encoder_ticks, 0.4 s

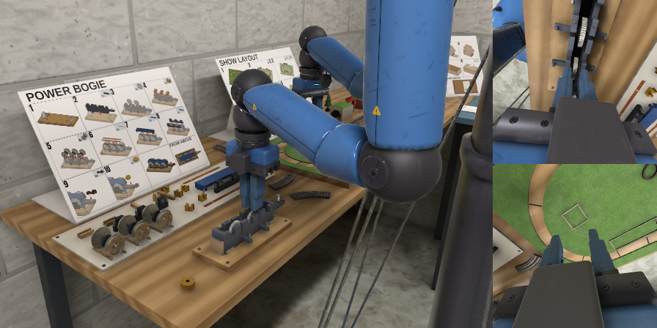R joints 39 -9 120 0 -112 1, 305 -400 117, 0 0 -100, -64 -77 0, 40. L joints -34 -14 117 0 -103 108, 301 66 74, 0 0 -100, 96 -27 0, 12. Torso joints 818. Base. Camera 33 772 460, 34 -86 -37, -93 -37 0
2496,1950,3416,2048,778,2054,40,1662,1890,3380,2050,873,3278,12,818,0,0,2048

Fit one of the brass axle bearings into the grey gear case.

2495,1951,3414,2048,778,2055,40,1666,1938,3362,2050,843,3273,20,818,0,0,2048
